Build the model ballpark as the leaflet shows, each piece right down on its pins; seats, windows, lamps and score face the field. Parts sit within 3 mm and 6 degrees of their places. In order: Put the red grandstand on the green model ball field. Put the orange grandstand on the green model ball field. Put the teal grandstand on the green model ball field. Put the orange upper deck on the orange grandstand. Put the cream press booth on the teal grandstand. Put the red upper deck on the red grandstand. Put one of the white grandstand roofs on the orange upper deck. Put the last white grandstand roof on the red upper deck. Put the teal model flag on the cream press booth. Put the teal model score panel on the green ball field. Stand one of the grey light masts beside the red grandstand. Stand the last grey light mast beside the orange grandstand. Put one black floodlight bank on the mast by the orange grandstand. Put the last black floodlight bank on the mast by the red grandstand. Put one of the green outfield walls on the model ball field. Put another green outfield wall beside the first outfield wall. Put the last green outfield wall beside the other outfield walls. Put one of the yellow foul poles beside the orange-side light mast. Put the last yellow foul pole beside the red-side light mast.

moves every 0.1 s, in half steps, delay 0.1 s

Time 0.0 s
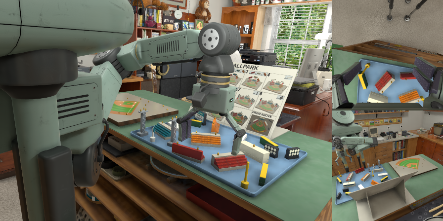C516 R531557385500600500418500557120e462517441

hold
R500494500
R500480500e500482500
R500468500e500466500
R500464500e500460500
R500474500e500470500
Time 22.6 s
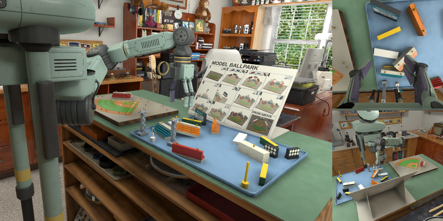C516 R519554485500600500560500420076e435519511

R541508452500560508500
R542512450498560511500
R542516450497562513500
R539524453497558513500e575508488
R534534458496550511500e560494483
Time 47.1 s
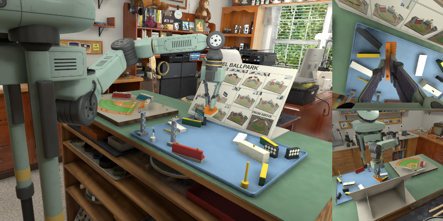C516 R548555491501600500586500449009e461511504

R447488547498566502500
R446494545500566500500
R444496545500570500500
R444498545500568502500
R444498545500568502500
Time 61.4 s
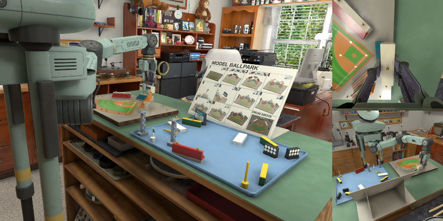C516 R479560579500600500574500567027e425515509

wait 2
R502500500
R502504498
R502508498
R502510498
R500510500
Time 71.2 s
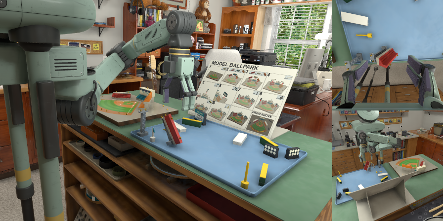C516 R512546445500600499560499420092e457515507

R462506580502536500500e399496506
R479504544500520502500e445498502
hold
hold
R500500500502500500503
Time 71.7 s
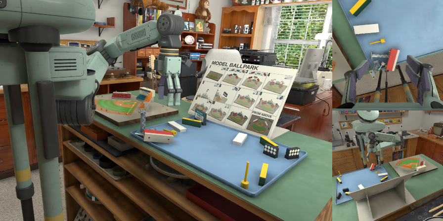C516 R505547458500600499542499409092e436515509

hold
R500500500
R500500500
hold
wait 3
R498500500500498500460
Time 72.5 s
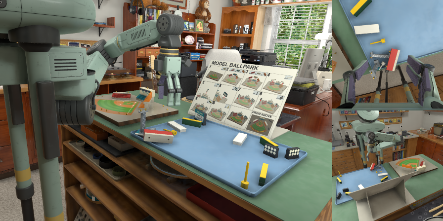C516 R505547458500600500542500409095e436514509

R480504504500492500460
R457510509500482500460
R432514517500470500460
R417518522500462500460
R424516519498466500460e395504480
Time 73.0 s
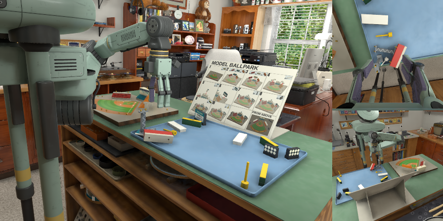C516 R495549461501600500557500417068e426516509

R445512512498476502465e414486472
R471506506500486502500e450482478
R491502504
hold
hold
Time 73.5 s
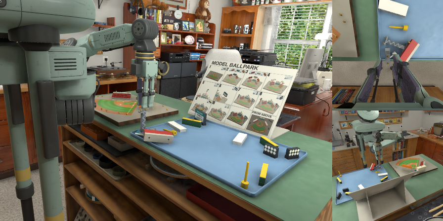C516 R485551463500600500569500427028e408515505

hold
R498512500500498500500
R498528500
R498544498500498500500
R500552498500498500500
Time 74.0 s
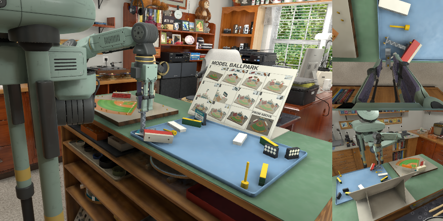C516 R484555463500600500569500428028e408516505

R500554500500498500500
R500554500
R500540500
R500526500
R500514500
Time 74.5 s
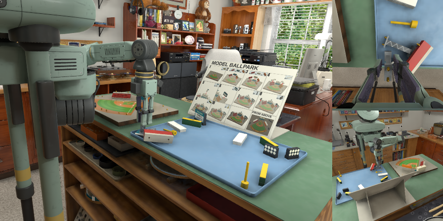C516 R484568463500600500570500429028e407521506

hold
R500500500
hold
hold
R500500500500500500480
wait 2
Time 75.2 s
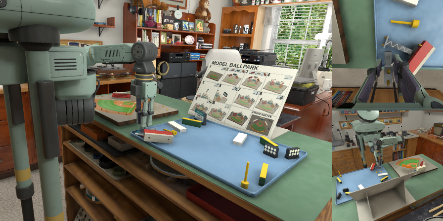C516 R484569463500600500570500429027e406522506

hold
hold
hold
hold
R500500500500500500495
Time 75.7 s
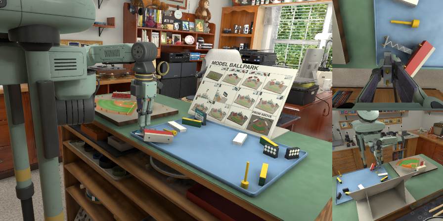C516 R484569463500600500570500429011e406522506

hold
hold
R498498502
R497496507
R498496511
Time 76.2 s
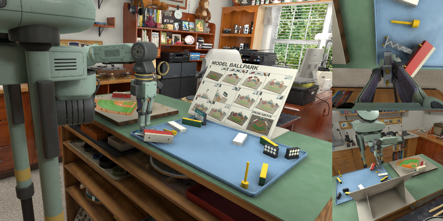C516 R484569463500600500570500429011e406522506

R497498515
R497498515
R497494513
R498488509
R499480504
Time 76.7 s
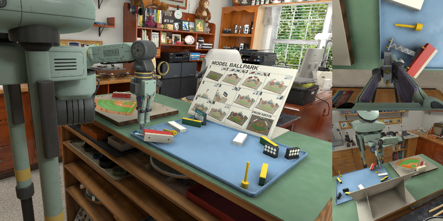C516 R483567467500600500570500429011e404523506

R500466502
R500452500
R518444482500496500500
R551446454500490500500
R581458429500486502500e613424500
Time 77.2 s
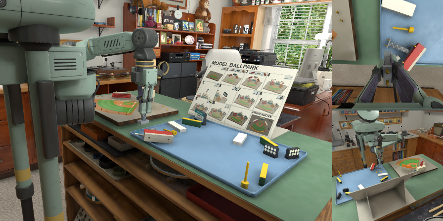C516 R488555463500600500573500431011e410513504

R595482418500486500500e643456509
R598500415498484498500e665498517
R601508412498484498500e674510507
R603512412500484498500e670514489
R601514412500484498500e656510472
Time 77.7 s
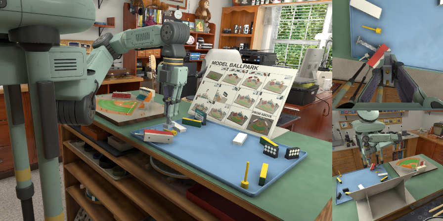C516 R513554441499600500581501442011e452508505

R598526415500484498500e646524466
R589542421500484498500e624522460
R567554440500488498500e585518467
R538554467
R516542488499496496500
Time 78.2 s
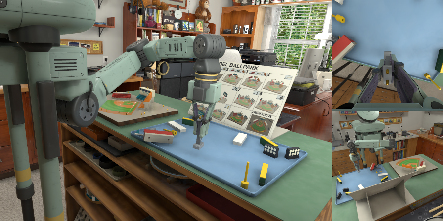C516 R532563424499600501587501451011e478511496

R505522497
R502508500
hold
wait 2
R500502500
R500506500
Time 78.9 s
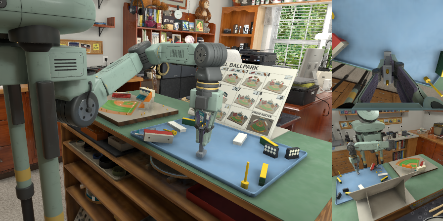C516 R533567423500600500588500452011e480513496

R500510500
R500510500
R500508500
R500506500
hold
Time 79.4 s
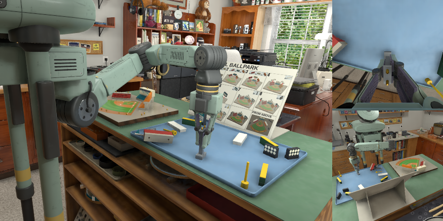C516 R533569423500600500588500452011e480514496

hold
R500500500
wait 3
R500500500500500500540
R500502500500500500540
R500502500500500500540
R500502500500500500540
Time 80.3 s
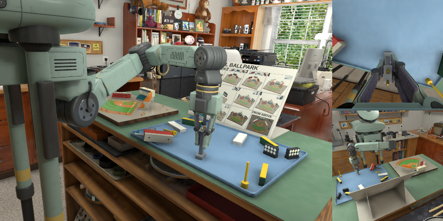C516 R533569423500600500588500452018e480514496

R500500500500500500540
R500500500500500500540
R500500500500500500540
R500500500500500500540
R500500500500500500540
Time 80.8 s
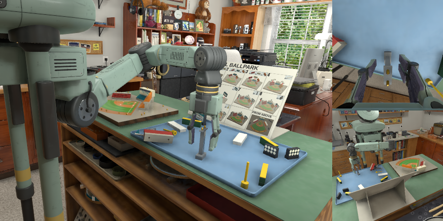C516 R533569423500600500588500452066e480514496

R500500500500500500540
R500500500500500500537
hold
hold
hold
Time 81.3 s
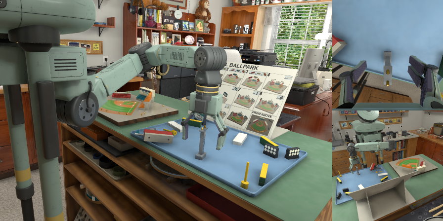C516 R533569423500600500588500452106e480514496

hold
hold
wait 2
R500492500
R500472500
R500446500
